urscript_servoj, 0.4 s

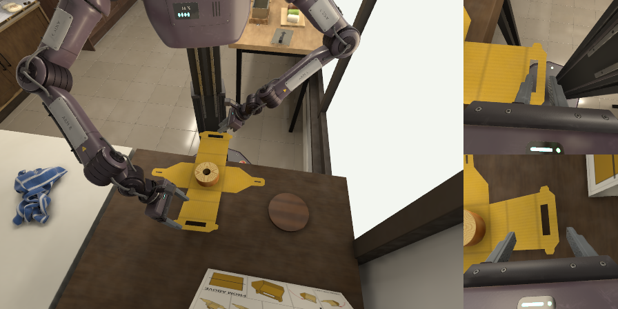R joints 43 42 -71 78 -47 -5 32, 500 -132 112, 15 48 -87, 97 -25 3, 86. L joints 13 51 -94 104 -15 -9 0, 93 40 46, -16 -65 -74, -97 25 -1, 26. Torso joints 935. Base. Camera 803 -3 833, -57 7 -82, 13 99 -1
servoj([0.7484, 0.7374, -1.2461, 1.3630, -0.8145, -0.0835, 0.5622]) # right
rq_move(56) # right
servoj([0.2319, 0.8916, -1.6474, 1.8128, -0.2586, -0.1612, 0.0049]) # left
rq_move(195) # left
set_torso([0.935])
set_base([0.000, 0.000, 0.0000])

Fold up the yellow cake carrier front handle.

servoj([0.8657, 0.5883, -1.2879, 1.0350, -1.0217, 0.1351, 0.5604]) # right
rq_move(43) # right
servoj([0.2311, 0.8926, -1.6479, 1.8145, -0.2573, -0.1622, 0.0038]) # left
set_base([0.000, 0.000, -0.0001])
